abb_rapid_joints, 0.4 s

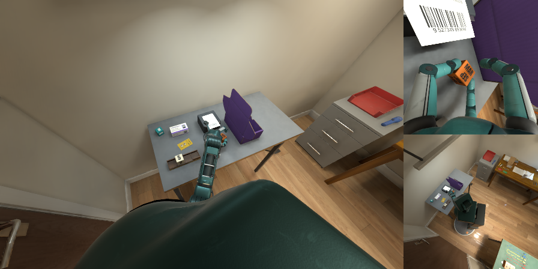R joints 57 13 99 13 -69 77, 339 -478 850, -1 -82 -57, -87 -28 41, 44, tips 0 -30 153, 25 15 153, -28 16 153. Torso joints 632. Base. Head -44 54. Camera 83 -51 1518, 42 -41 -81, -69 -72 0
MoveAbsJ [57.0,13.1,99.5,13.5,-69.0,76.9], vmax, fine, tool0;
g_MoveTo 44.5;
Set_thumb [0.0,-30.4,152.7];
Set_index [25.4,14.7,152.8];
Set_middle [-27.6,15.9,152.9];
Set_torso [632.2];
Set_base [0.0,0.0,0.0];
Set_head [-43.9,53.9];

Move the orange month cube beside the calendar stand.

g_MoveTo 11.4;
Set_thumb [0.0,-16.1,146.6];
Set_index [7.1,4.2,143.5];
Set_middle [-7.3,4.8,142.8];
